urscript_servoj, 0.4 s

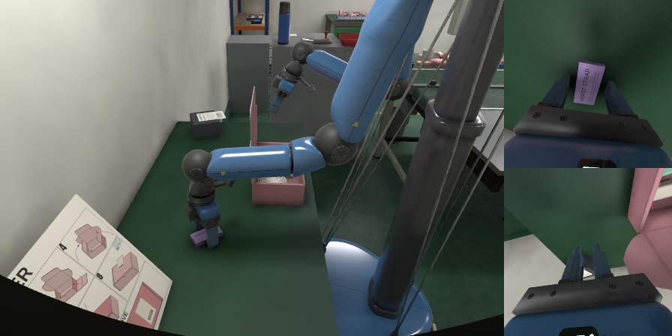R joints 0 -15 126 5 -88 -11, 421 -198 161, 40 8 -91, -21 98 0, 22. L joints 21 7 80 0 -87 32, 453 354 15, 1 0 -100, -79 61 -1, 66. Torso joints 761. Base. Camera 131 895 648, 27 -78 -56, -95 -33 -1
servoj([0.0012, -0.2581, 2.1976, 0.0803, -1.5318, -0.1973]) # right
rq_move(194) # right
servoj([0.3581, 0.1242, 1.4003, 0.0032, -1.5197, 0.5585]) # left
rq_move(75) # left
set_torso([0.761])
set_base([0.000, 0.000, 0.0000])

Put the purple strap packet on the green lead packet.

servoj([0.3586, 0.1256, 1.3994, 0.0033, -1.5215, 0.5581]) # left
rq_move(164) # left
